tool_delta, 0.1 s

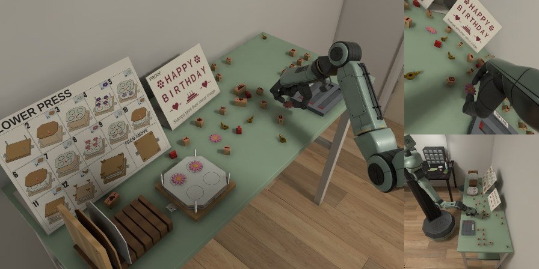R 282 789 970, 1 100 5, -85 -2 52, 17, tips 22 31 129, 23 81 130, 8 52 82, -13 50 73. Base. Camera 823, -1 69 72, 100 1 0

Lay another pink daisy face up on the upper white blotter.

R538507490500500503497t500501499i500497499m500500500r500500500 B500500500
